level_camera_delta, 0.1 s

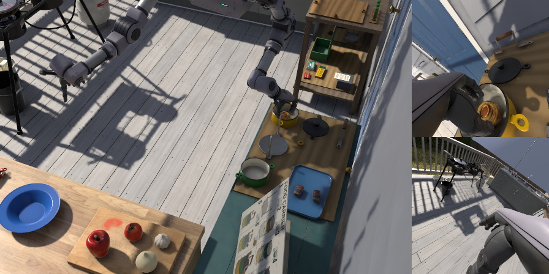R -584 1240 1502, -9 99 -9, -1 9 100, 96, tips 15 -12 123, 26 105 124, 5 106 125, -16 106 122, -40 102 103. L 388 1437 1598, 6 100 3, -92 7 -39, 52, tips 15 -13 125, 23 -79 126, 5 -81 126, -11 -40 64, -27 -38 58. Base. Camera 1500, 0 71 70, 100 -1 0

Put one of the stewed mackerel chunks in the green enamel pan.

R500500500 L512473478501505500494t500496500i500503500m500504500r500500502l500500501 B500500500
